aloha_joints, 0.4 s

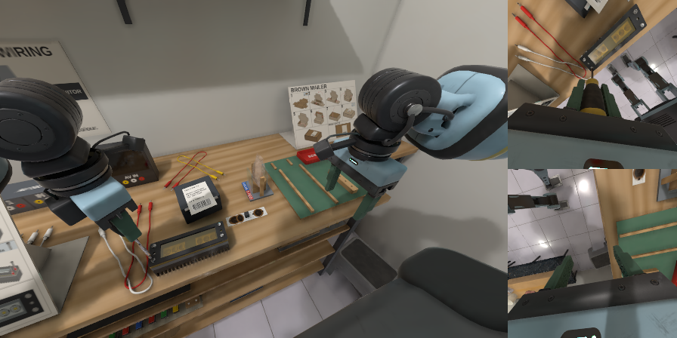R joints 134 71 -85 133 -71 101 -26, 350 -301 191, -1 0 -100, 100 0 -1, 75. L joints 125 34 -80 111 102 -101 -155, 436 123 193, 0 0 -100, -81 -58 0, 29. Torso joints 406. Base. Head -21 39. Camera 193 -31 472, 72 -28 -63, -36 -93 0
[2.188, 0.595, -1.401, 1.946, 1.786, -1.756, -2.711, 0.26, 2.333, 1.240, -1.492, 2.315, -1.243, 1.766, -0.459, 0.68, 0.406, 0.000, 0.000, 0.000, -0.368, 0.684]

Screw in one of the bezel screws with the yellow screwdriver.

[2.193, 0.596, -1.400, 1.946, 1.791, -1.756, -2.606, 0.00, 2.334, 1.239, -1.491, 2.315, -1.242, 1.767, -0.459, 0.68, 0.406, 0.000, 0.000, 0.000, -0.369, 0.684]
